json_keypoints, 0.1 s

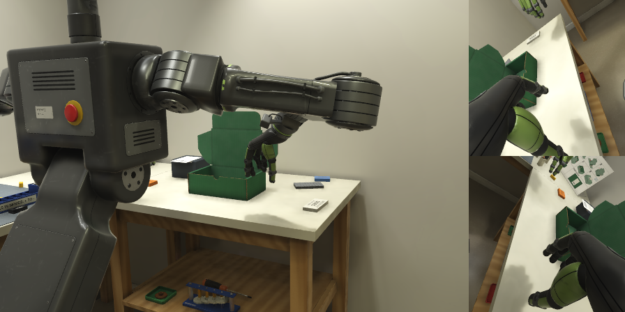R 388 -225 929, 5 5 -100, 28 96 7, 63, tips 15 8 126, 22 89 128, 5 84 128, -11 57 113, -26 65 107. L 387 224 929, 4 -5 -100, -27 96 -6, 96, tips 15 12 123, 24 -102 125, 6 -106 125, -10 -40 67, -22 -39 60. Base. Camera -601 -675 1184, 87 47 -18, 47 -88 -3
{"right": {"points": [381.4, -231.5, 1048.3, 376.1, -265.0, 925.9, 399.2, -185.1, 931.4], "thumb": [15.1, 8.1, 126.3], "index": [22.1, 88.8, 127.8], "middle": [4.6, 84.1, 127.5], "ring": [-11.4, 56.9, 112.6], "little": [-26.2, 65.0, 106.7]}, "left": {"points": [381.5, 230.1, 1049.2, 371.5, 279.6, 925.8, 402.3, 168.0, 933.1], "thumb": [14.8, 12.1, 123.0], "index": [23.5, -102.0, 125.5], "middle": [6.4, -105.9, 125.2], "ring": [-9.8, -39.6, 67.0], "little": [-21.6, -39.0, 59.9]}, "base": [0.0, 0.0, 0.000]}

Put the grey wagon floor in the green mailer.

{"right": {"points": [381.5, -231.5, 1048.5, 371.8, -280.6, 925.0, 403.9, -169.5, 932.7], "thumb": [15.1, -11.9, 123.3], "index": [23.6, 105.5, 124.2], "middle": [6.6, 106.1, 125.5], "ring": [-10.4, 40.9, 70.6], "little": [-21.2, 39.0, 65.7]}, "left": {"points": [381.6, 230.2, 1049.4, 371.7, 279.6, 926.0, 402.4, 168.0, 933.4], "thumb": [14.8, 12.3, 123.3], "index": [23.9, -106.1, 123.9], "middle": [6.5, -106.1, 125.1], "ring": [-9.9, -39.5, 66.8], "little": [-21.2, -39.2, 60.4]}}
